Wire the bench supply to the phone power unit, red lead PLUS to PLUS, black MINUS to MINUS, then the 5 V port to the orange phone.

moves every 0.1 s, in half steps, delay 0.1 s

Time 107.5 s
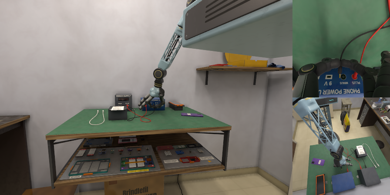C507 R514555508489597522402494481000t500486658i530618662m500508660r470617663e572397441

R486498517473500494500
R480498516471500494500
R482500517471502494500
R484500515477502495500
R490500510482500496500
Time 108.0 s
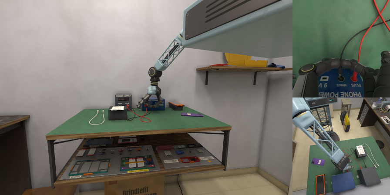C507 R510555512495600500402495483000t500486658i530618662m500508660r470617663e576412446

R495500505
hold
hold
hold
R500500502
R499502504
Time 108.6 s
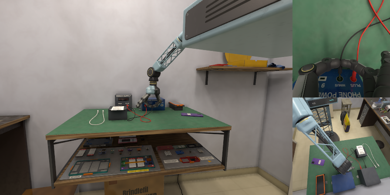C507 R510555513496600494402495483000t500486658i530618662m500508660r470617663e575418447

R499504506
R498506508
R498504508
R498502508
R499500506
